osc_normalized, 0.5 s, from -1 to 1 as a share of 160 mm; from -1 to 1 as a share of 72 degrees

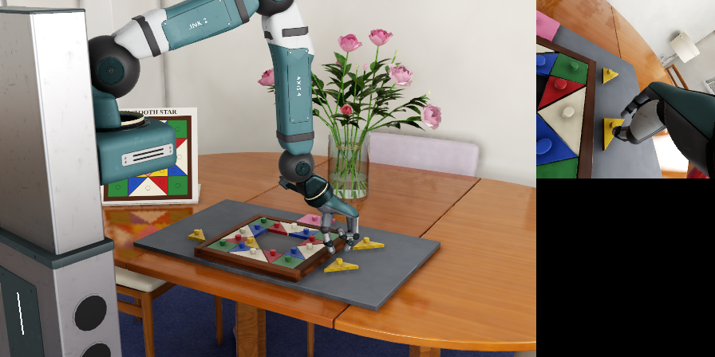R 491 -213 762, -2 -2 -100, 90 -43 -1, 11, tips 15 28 124, 15 66 126, 6 43 74. Base. Camera -628 -1034 1338, 70 65 -29, 68 -73 -1

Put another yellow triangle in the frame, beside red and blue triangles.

[0.000, -0.008, -0.095, -0.005, -0.004, 0.007, 0.76, 0.000, 0.000, 0.000, 0.000, 0.000, 0.000, 0.000, 0.000, 0.000, 0.000, 0.000, 0.000]
